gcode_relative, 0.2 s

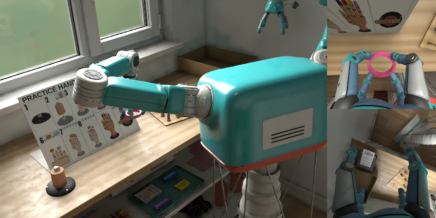R 438 -324 328, 0 0 -100, 0 100 0, 126, tips 0 -73 123, 72 0 123, 0 72 123, -72 0 123. L 308 397 137, 1 0 -100, 91 -42 0, 55, tips 0 34 123, 34 0 123, 0 -34 123, -34 0 123. Base. Camera -935 692 797, 84 -28 -46, -35 -93 -7

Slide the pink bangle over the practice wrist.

T2 G91 G1 X-24.8 Y38.9 Z1.3 A-0.1 B0.6 C4.0 S40.7
